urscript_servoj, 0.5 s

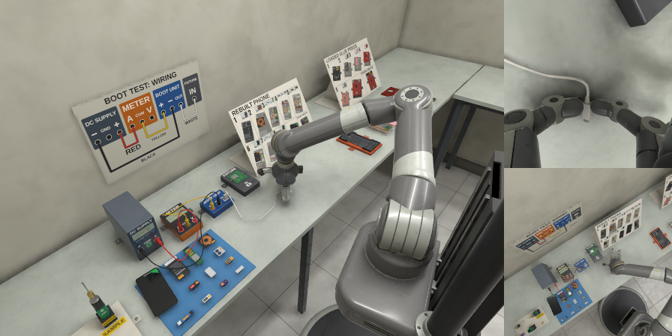R joints 84 69 76 120 114 -81 -63, 500 -243 826, 10 -15 -98, 51 -84 18, 8, tips 0 -18 157, 30 125 157, 0 13 161, -30 124 157. Torso joints 721. Base. Camera 84 592 1721, 43 -64 -63, -85 -52 -6
servoj([1.4615, 1.2083, 1.3314, 2.0916, 1.9917, -1.4157, -1.0959])
rq_move(241)
set_thumb([0.000, -0.018, 0.157])
set_index([0.030, 0.125, 0.157])
set_middle([0.000, 0.013, 0.161])
set_ring([-0.030, 0.124, 0.157])
set_torso([0.721])
set_base([0.000, 0.000, 0.0000])

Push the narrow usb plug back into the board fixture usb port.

servoj([1.4641, 1.1921, 1.3387, 2.0953, 1.9989, -1.4160, -1.0948])
rq_move(255)
set_thumb([0.000, -0.016, 0.157])
set_index([0.030, 0.121, 0.160])
set_middle([0.000, 0.007, 0.158])
set_ring([-0.030, 0.118, 0.162])
set_base([0.000, 0.000, -0.0005])
